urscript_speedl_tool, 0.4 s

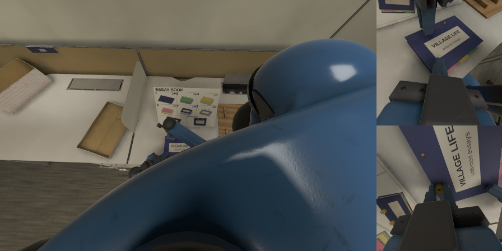R -99 845 277, 0 100 0, -22 0 -98, 22. L -147 844 159, 59 56 57, 69 1 -72, 0. Base. Head -34 66. Camera 1635, 0 92 40, 100 0 0

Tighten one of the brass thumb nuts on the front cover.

speedl(in_tool([0.000, 0.002, 0.001, 0.00, 0.00, 0.32]), a=5) # right
rq_move(155) # right
speedl(in_tool([0.000, 0.000, 0.000, 0.00, 0.00, 0.00]), a=5) # left
rq_move(255) # left
set_base([0.000, 0.000, 0.000])
set_head([0.00, 0.00])
